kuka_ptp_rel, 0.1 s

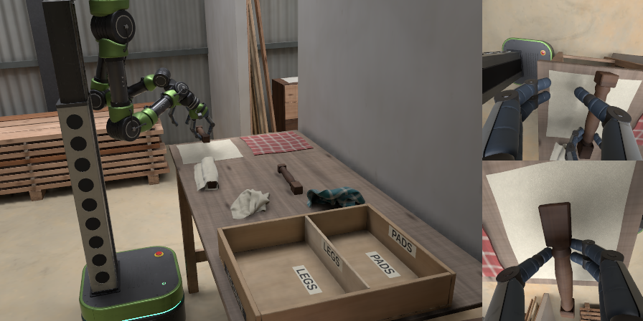R joints -42 -8 117 -31 -73 -138, 416 -8 81, 12 0 -99, -99 1 -12, 24, tips 0 -23 145, 12 18 147, -12 19 146. L joints -24 -26 138 -16 -76 -157, 337 139 116, 0 1 -100, 100 1 0, 36, tips 0 27 145, 12 -26 147, -12 -26 147. Torso joints 704. Base. Camera 104 -1968 685, 23 91 -35, 97 -26 -4

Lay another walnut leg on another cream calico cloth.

R: PTP_REL {A1 0.14, A2 -0.07, A3 0.06, A4 0.11, A5 0.10, A6 -0.09}
R: GRIP(9.8)
L: PTP_REL {A1 -0.22, A2 0.11, A3 -0.05, A4 -0.16, A5 -0.13, A6 0.16}
